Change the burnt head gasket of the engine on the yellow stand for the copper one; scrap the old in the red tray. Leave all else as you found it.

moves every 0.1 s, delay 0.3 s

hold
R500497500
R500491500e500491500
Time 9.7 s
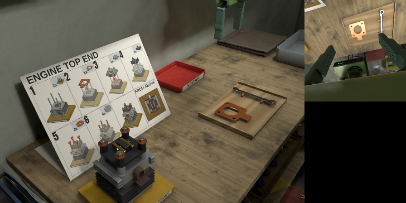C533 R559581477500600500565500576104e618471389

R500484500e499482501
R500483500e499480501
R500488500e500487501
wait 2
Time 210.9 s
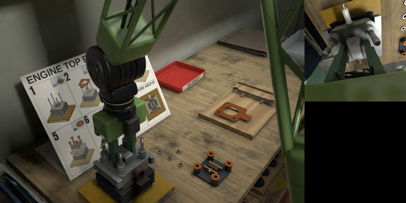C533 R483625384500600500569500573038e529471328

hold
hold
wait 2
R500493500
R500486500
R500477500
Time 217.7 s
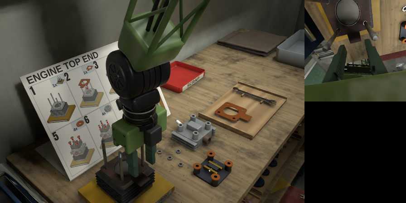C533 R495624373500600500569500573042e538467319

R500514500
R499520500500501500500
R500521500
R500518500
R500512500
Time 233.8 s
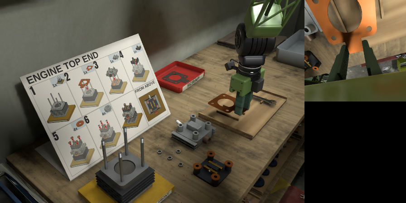C533 R569637447501600500573499568031e569485372

R471488465499507501500
R474491468500506501500
R477494472500505500500
R483498480499504500500
R489501488
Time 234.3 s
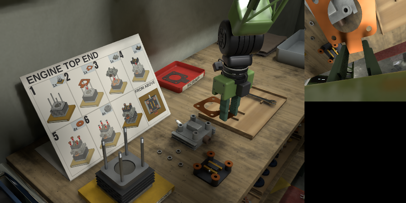C533 R553629427500600500581500558031e562476354

R496501495500501501500
R499500498
hold
hold
B500500505
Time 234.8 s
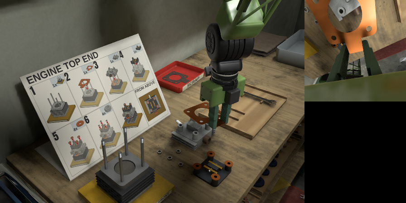C533 R545628417500600500585500553031e558473347

B500500519
B500500536
B500500551
B500500559
B499500558
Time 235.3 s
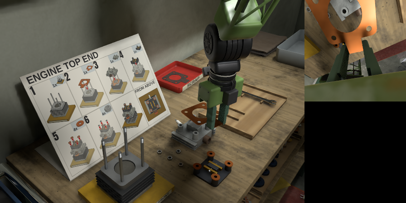C533 R542628417500600500583500555031e557473347

B499500549
B501500534
B501500516
hold
hold
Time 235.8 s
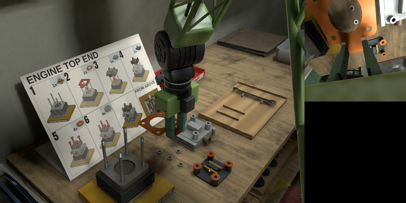C533 R513628407500600500571500571031e541473342

hold
hold
hold
R500493500
R500485499
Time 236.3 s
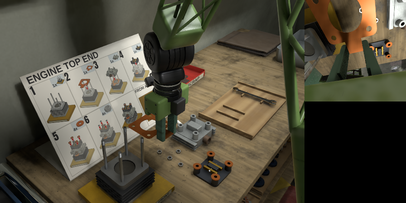C533 R509628406500600500569500573031e540473341

R499476497
R497469494
R494463487
R490464479
R486472470
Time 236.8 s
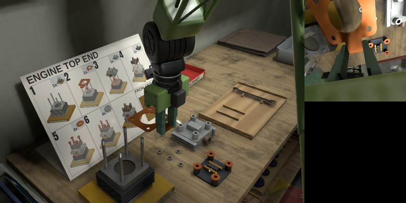C533 R509620405500600500569500573031e542471336

R483481463
R481492459
R481501459
R483508464
R486512470
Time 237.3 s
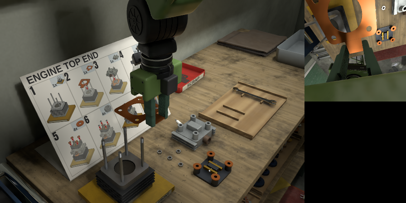C533 R502605390500600501569499573031e547466317

R491512480
R495509489
R498505495
hold
R500500500
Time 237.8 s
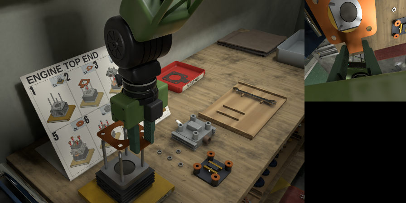C533 R495610374500600500569500573031e546464310

hold
hold
R500502500
R500504500
R499505501
R500505501
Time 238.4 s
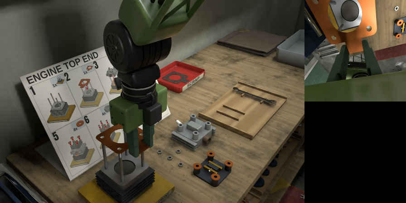C533 R495611373500600500569500573031e545465310

R500505500
R500504500
hold
hold
hold
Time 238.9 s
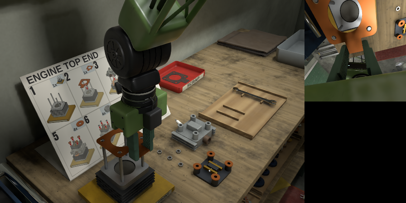C533 R495613373500600500569500573031e544465312

R500507500
R500516500
R500521500
R500523499
R500524500
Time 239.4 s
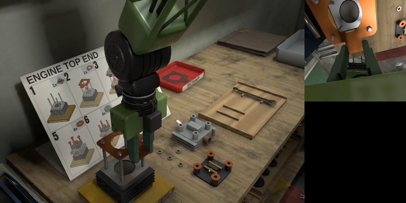C533 R494616373500600500569500573031e543465313

R500524500
R500522500
R500520500
R500515500
R500508500
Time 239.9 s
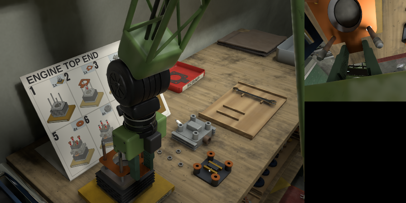C533 R494629373500600500569500573031e535469323

R500503500
R500501500500500500511
hold
hold
hold
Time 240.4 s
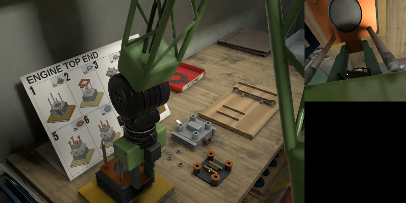C533 R494635373500600500569500573031e531471328

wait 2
R500493500
R500484500
R500476500
R501473501500500500496
R508476502
